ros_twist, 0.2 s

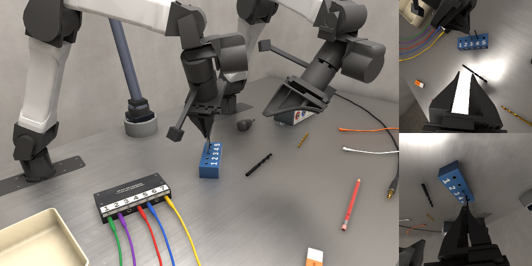R 290 35 87, -27 39 -88, -83 -56 0, 5. L 369 146 135, -16 -60 -78, -54 72 -43, 26. Camera 761 -319 380, -73 52 -44, 59 80 -4

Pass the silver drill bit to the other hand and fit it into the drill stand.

right_twist: {linear: {x: 0.002, y: 0.002, z: -0.016}, angular: {x: 0.01, y: -0.01, z: 0.00}}
right_gripper: {position: 0.000}
left_twist: {linear: {x: 0.000, y: 0.000, z: 0.000}, angular: {x: 0.00, y: 0.00, z: 0.00}}
left_gripper: {position: 0.026}
